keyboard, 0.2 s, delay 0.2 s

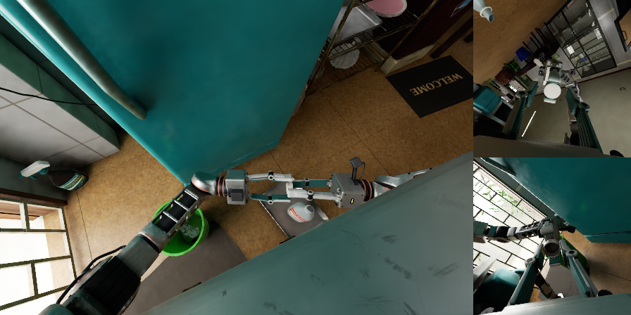R 173 591 129, -99 14 6, 14 63 76, 34. L 149 593 129, 99 -14 -6, -6 -76 65, 65. Camera 1032, 0 93 36, 100 0 0

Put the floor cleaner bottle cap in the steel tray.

R> d11 f20 w10 k1 e1 l6 x5 L> a17 f3 w1 z5
